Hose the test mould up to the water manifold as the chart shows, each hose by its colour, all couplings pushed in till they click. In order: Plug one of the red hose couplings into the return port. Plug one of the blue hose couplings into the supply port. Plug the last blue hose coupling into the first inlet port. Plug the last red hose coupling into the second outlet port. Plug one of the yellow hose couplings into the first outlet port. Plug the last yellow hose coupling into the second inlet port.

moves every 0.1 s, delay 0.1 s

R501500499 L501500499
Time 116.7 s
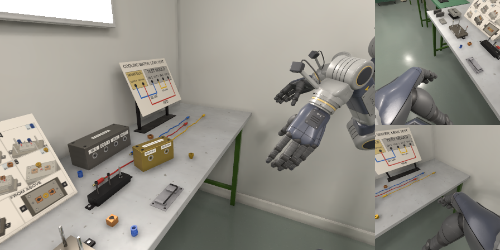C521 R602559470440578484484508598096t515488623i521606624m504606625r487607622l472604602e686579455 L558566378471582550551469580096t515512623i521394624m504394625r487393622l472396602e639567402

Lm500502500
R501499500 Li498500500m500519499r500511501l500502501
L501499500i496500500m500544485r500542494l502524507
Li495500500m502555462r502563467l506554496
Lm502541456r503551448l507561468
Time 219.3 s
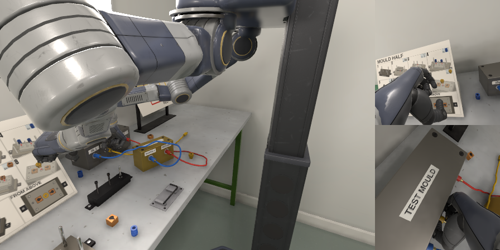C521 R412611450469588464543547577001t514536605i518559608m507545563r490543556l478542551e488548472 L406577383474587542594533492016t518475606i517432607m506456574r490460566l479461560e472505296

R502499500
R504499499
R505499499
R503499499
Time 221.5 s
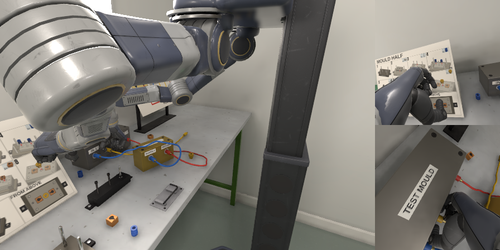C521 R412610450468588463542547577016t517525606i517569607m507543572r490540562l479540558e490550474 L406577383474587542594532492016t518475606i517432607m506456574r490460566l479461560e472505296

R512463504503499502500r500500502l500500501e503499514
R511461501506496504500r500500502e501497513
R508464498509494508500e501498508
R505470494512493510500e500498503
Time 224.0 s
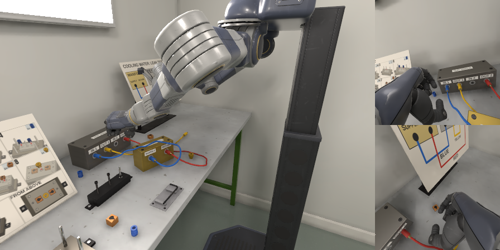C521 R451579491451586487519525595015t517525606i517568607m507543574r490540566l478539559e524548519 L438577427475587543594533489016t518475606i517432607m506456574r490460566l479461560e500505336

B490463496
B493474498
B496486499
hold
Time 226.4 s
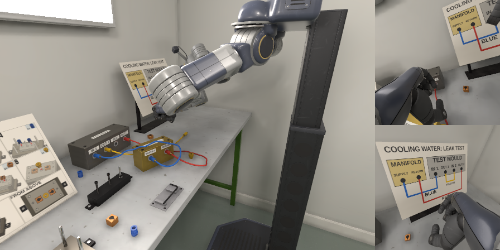C521 R477552519451587490472495596015t517525606i517568607m507543574r490540566l478539559e547542557 L470581477474587542591537480016t518475606i517432607m506456574r490460566l479461560e490527373

R516471515509485502500 L526506542498503501500e489530549
R517471515509485502500 L526508542497503500500e493528551
R517471515509485502500 L526512541496503499500e496525551
R516471515509486502500 L524518539494503497500e500520549
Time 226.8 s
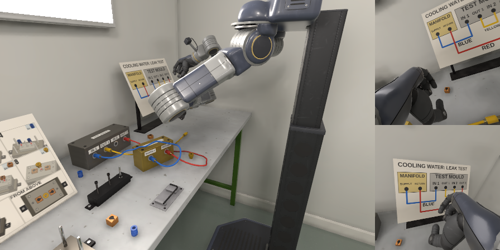C521 R484540526451587491451481585015t517525606i517568607m507543574r490540566l478539559e555535568 L482585495476589540590536474016t518475606i517432607m506456574r490460566l479461560e485541395

R516471515509486502500 L521523536492504495500e502515545
R516472514509485501500 L516529528490504492500e503510536
R516472514509485501500 L511532521488504490500e503506528
R516471514509486502500 L507532516488503489500e502503523
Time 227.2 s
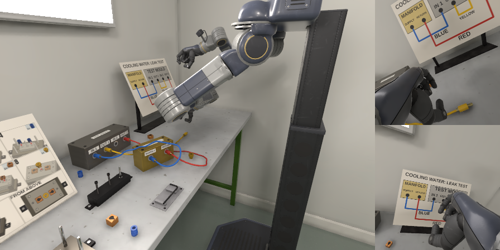C521 R490529532451587492436470571015t517525606i517568607m507543574r490540566l478539559e567529577 L490595508484594530591526466016t518475606i517432607m506456574r490460566l479461560e485548414

R516472513509486502500 L506530512489503489500e502502520
R514476511508487501500 L504525509491503491500e501500517
R511480509506490501500 L503520507493502493500
R506488504503494501500 L502511503496501496500
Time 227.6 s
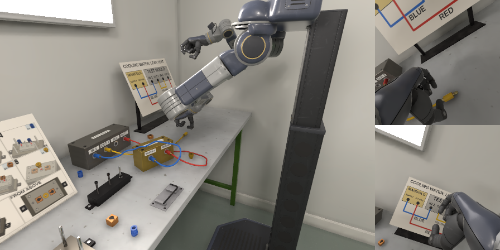C521 R497516539451587493423460549015t517525606i517568607m507543574r490540566l478539559e581525582 L493610514502599512591503459016t518475606i517432607m506456574r490460566l479461560e487549424

R502496500
R500499498500500500500
hold
hold
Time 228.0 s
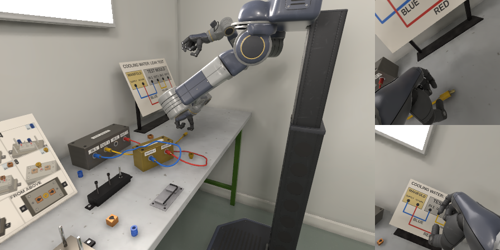C521 R498514539451587493421459546015t517525606i517568607m507543574r490540566l478539559e584525583 L493611515504599509591500458016t518475606i517432607m506456574r490460566l479461560e487549426

R501500499
L500506500t500495500i500504500
L499517500
L499523499i500504500
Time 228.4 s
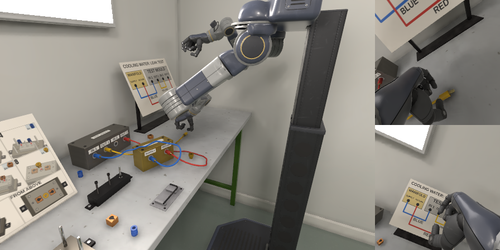C521 R498514540451587493421459546015t517525606i517568607m507543574r490540566l478539559e584525583 L493612515504599509591500458015t518474606i517432607m506456574r490460566l479461560e487550426

L500521499501500500500i500505500e505505500
L500514499t500499500e502502501
Lt500498500i501505500
Lt500497500i501505500
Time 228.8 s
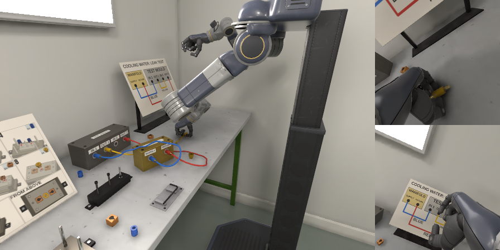C521 R498514539451587493421459546015t517525606i517568607m507543574r490540566l478539559e584525583 L493621515504599510591500458007t517469606i518438607m506456574r490460566l479461560e489552426

hold
Lt500497498i500504498
Lt501487493i502512492m500500497r500500498l500500498
Lt503478487i504520486r500500497l500500497
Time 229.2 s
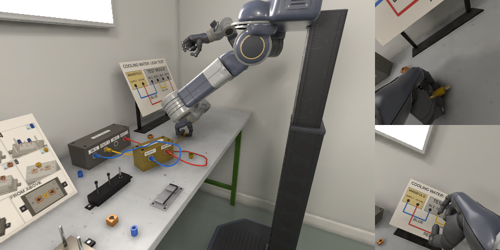C521 R498514540451587493421459546015t517525606i517568607m507543574r490540566l478539559e584525583 L493621515504599510591500458004t517468606i518441607m506456574r490460566l479461560e489552426

Lt503476485i505522484m500500497l501500497
Lt504476486i505523485m500500497r500500497l501499497
Lm500500497r500500497
Li505523484m500500497l500500498
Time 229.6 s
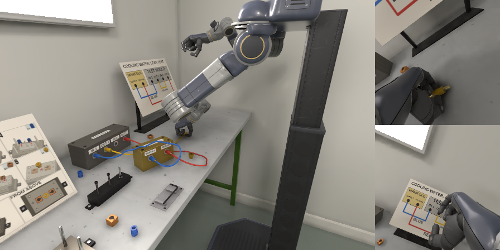C521 R498514540451587493421459546015t517525606i517568607m507543574r490540566l478539559e584525583 L493621515504599510591500458001t517465605i519442607m506456570r490460562l479461556e489552426

Lt504476485m500500497r500500497l500500498
L500494499
L500482498m500500497r500499497l500499498
L499470494502499501500
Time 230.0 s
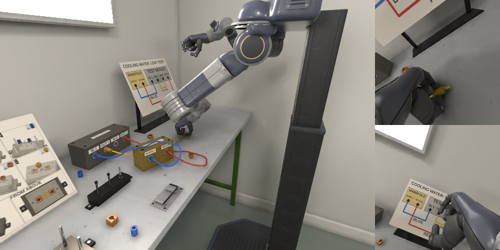C521 R498514540451587493421459546015t517525606i517568607m507543574r490540566l478539559e584525583 L493621515504599510591500458001t517465605i519442607m506456567r490460559l479460554e489552426

L496462488503498502500m500500497l500499498e490490485
L493457482505498503500m500499498r499499499e489487479
L491454478506497503500e491488473
L490452476507496503500e493488470
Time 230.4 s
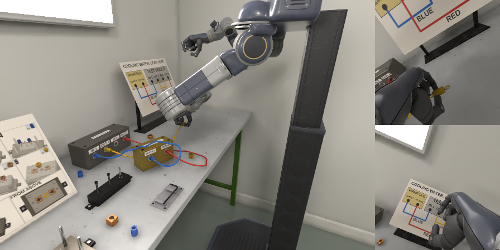C521 R498514540451587493421459546015t517525606i517568607m507543574r490540566l478539559e584525583 L490602510501599516592506461001t517465605i518442607m506455563r490459557l479459551e485548419

L490452476508497504500r500499499l500499499e494487470
L490453475508497504500e496487469
L490453474507496503500e498487469
L490455471507494502500e500487468
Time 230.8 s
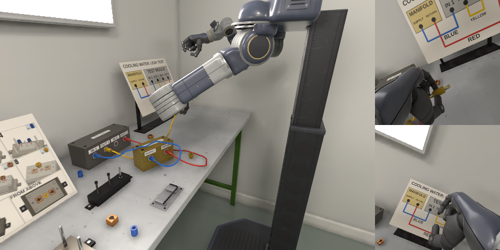C521 R498514539451587493421459546015t517525606i517568607m507543574r490540566l478539559e584525583 L485581499494596528593515467002t517465605i518442607m506455563r490458556l478458551e483543406

L489458468507493501500e503488465
L488461464507491499500e508490464
L488464460506489497500e512492463
L488469457506487496500e517494462
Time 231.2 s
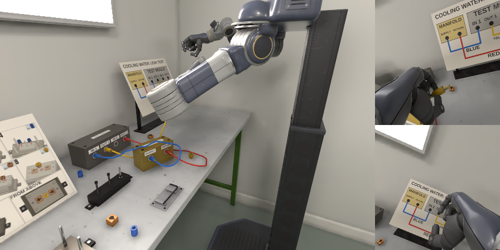C521 R498514539451587493421459546015t517525606i517568607m507543574r490540566l478539559e584525583 L479562485490592537597518481002t517465605i518442607m506455563r490458556l478458551e485537390

L488474454505486494500e522496463
L487478453504485493500e524497465
L488482452503484492500e526497468
L488485453503484491500e526497472
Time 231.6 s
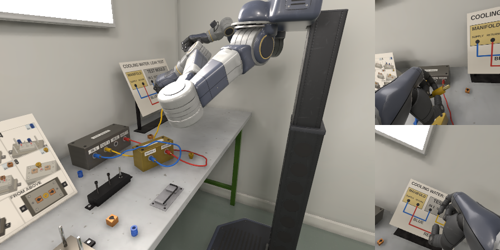C521 R498514539451587493421459546015t517525606i517568607m507543574r490540566l478539559e584525583 L473551465490590542600509504002t517465605i518442607m506455563r490458556l478458551e494535373

L487486455503484491500e524497477
L486489459502483491500e517497484
L484493466501483491500e508495491
L481499475500483492500e498495499
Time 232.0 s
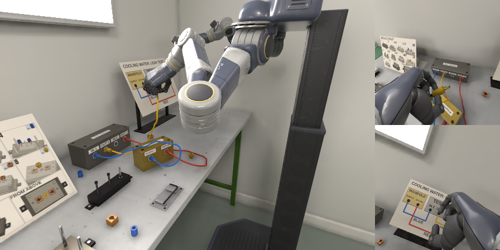C521 R498514539451587493421459546015t517525606i517568607m507543574r490540566l478539559e584525583 L468546448492590544597496526002t517465605i518442607m506455563r490458556l478458551e505534363

L478506484499483493500e489495506
L475513495498482494500e479495514
L472521506496482495500
L470527516495483496500
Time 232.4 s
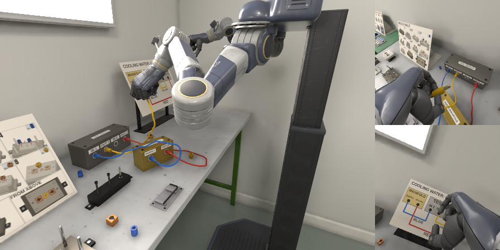C521 R498514539451587493421459546015t517525606i517568607m507543574r490540566l478539559e584525583 L456550441490591540583485553002t517465605i518442607m506455563r490458556l478458551e501533364

L470532522495483497500
L472536524495484498500e473504540
L474539524495486498500e478505539
L476542521495487497500e483508538
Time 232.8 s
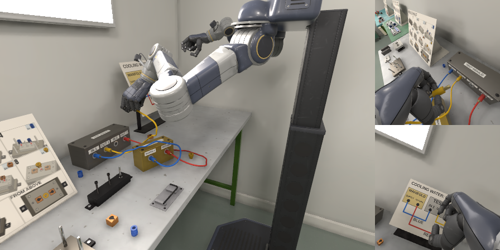C521 R497514539451587493421459546015t517525606i517568607m507543574r490540566l478539559e584525583 L443565450487595530567486573002t518465605i518442607m506455563r490458556l478458551e488534380

L478545517496488497500e488510536
L481547514496490497500t504477486i506524482r500499500e493511532
L485548511496492496500e496511530
L487545508497494495500e498510527
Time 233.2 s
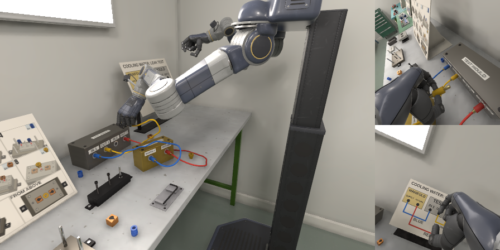C521 R498514539451587493421459546015t517525606i517568607m507543574r490540566l478539559e584525583 L434583457488597522554488583002t518465605i518442607m506455563r490457556l478458551e483538396

L490541506497495496500e499509525
L492535505498496497500e499507523
L494530504498497497500
L495524503499498498500
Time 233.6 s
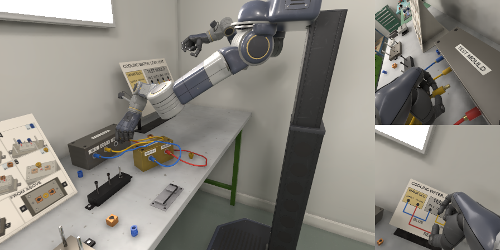C521 R498514539451587493421459546015t517525606i517568607m507543574r490540566l478539559e584525583 L428603460493599515545489589002t518465605i518442607m506455563r490457556l478458551e482542407

L497519502499499499500
L499512500
L500504500
hold
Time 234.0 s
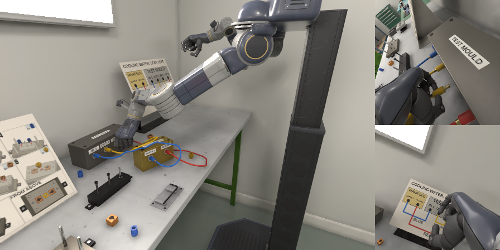C521 R498514539451587493421459546015t517525606i517568607m507543574r490540566l478539559e584525583 L427611461495599514543490590002t518465605i518442607m506455563r490457556l478458551e483544413

L501499499
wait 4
L497500502501500501500
L494500504502501503500
L493500504
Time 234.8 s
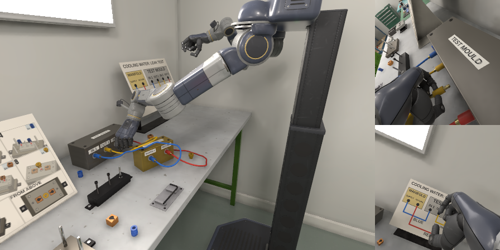C521 R498514539451587493421459546015t517525606i517568607m507543574r490540566l478539559e584525583 L426611461494599514543490589002t518465605i518442607m506455563r490457556l478458551e483544413

L493500503
L493499503
L494498503
L496499501
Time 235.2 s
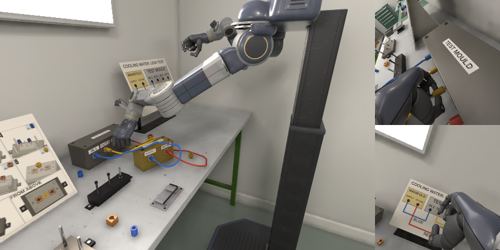C521 R498514539451587493421459546015t517525606i517568607m507543574r490540566l478539559e584525583 L423611463492599515544490589002t518465605i518442607m506455563r490457556l478458551e482543416

L498499500
hold
hold
L495499503
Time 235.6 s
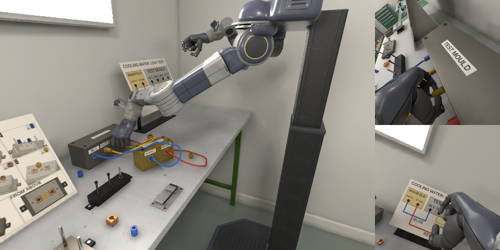C521 R498514539451587493421459546015t517525606i517568607m507543574r490540566l478539559e584525583 L422611464492599515544490589002t518465605i518442607m506455563r490457556l478458551e482543417

L491498505
L490498506
L489497507
L489497507501501501500t505476485i506523483
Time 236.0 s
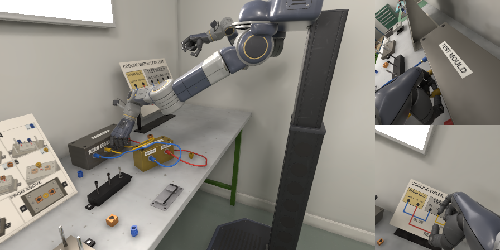C521 R498514539451587493421459546015t517525606i517568607m507543574r490540566l478539559e584525583 L421611464493599515544490589002t517465605i518442607m506455563r490457556l478458551e481542419

L489498507
L491498506
hold
hold
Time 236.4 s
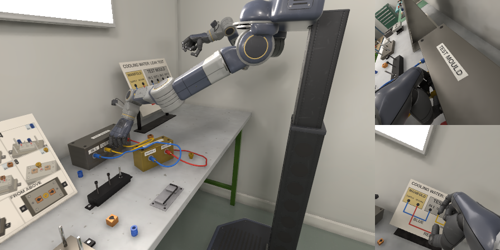C521 R498514539451587493421459546015t517525606i517568607m507543574r490540566l478539559e584525583 L419611465493599515544490589001t515465605i518441607m506455563r490457556l478458551e481541422

hold
L497499502e498496498
L501499499
L503500498
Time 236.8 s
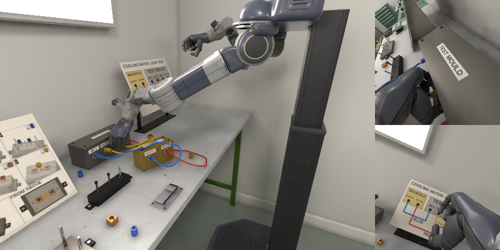C521 R498514539451587493421459546015t517525606i517568607m507543574r490540566l478539559e584525583 L419611465492598516544490589001t515465605i518441607m506455563r490457556l478458551e481541421

L504500498
L502499499
L500499500
hold
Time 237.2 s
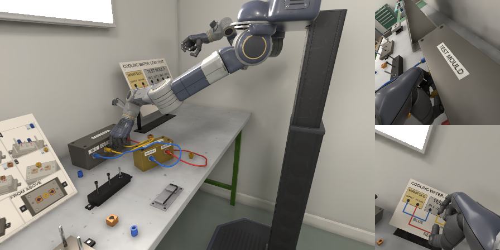C521 R497514540451587493421459546015t517525606i517568607m507543574r490540566l478539559e584525583 L420611465492598516545489589002t516465605i518442607m506455563r490457556l478458551e481541419

L500499500
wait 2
Lt502487493i503513493
Lt501500500i500501500
Lt500501500i500499500
Lt500503500i500498500
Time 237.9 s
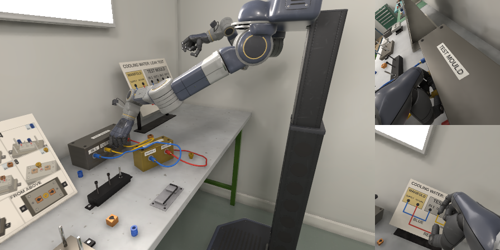C521 R498514539451587493421459546015t517525606i517568607m507543574r490540566l478539559e584525583 L419611465492598516545489589003t516466606i518440608m506455563r490457556l478458551e481541419

Lt500504499i500498499
Lt500508500i499492499m500501503r500501502l500501501
Lt501509502m500501507r500500504l501502505
Lt501504501m500502507r500501504l500501504
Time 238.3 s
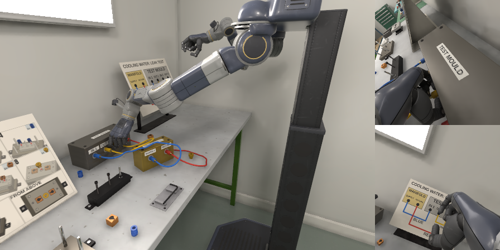C521 R497514539451587493421459546015t517525606i517568607m507543574r490540566l478539559e584525583 L419611465492598516545489589012t516472605i518434607m506456565r490458557l478459551e481541419

Lm500500506l501502504
Lm500500504r500503504l500501504
L502494499m500500503r500502504l501501504
L503483497m500500502r500501505
